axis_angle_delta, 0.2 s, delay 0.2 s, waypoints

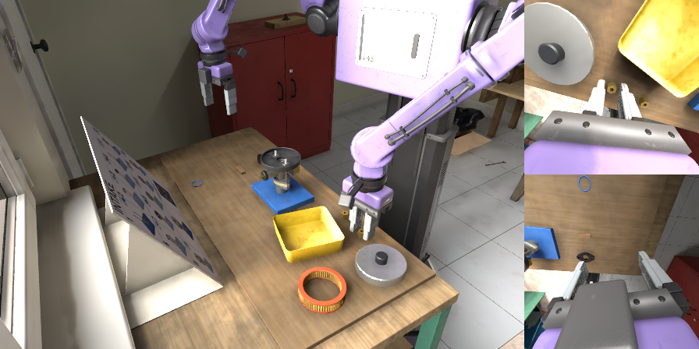R 416 -354 192, 0 0 -100, 0 -100 0, 94. L 437 149 34, 0 0 -100, -10 -100 0, 26. Base. Camera 1010 465 606, -56 -62 -55, -71 70 -6

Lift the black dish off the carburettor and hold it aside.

right position: 0.0 0.0 0.1
left position: -0.4 -2.1 6.6; rotation: 0.01 -0.01 1.00 7.4
base: 0.0 0.0 0.0
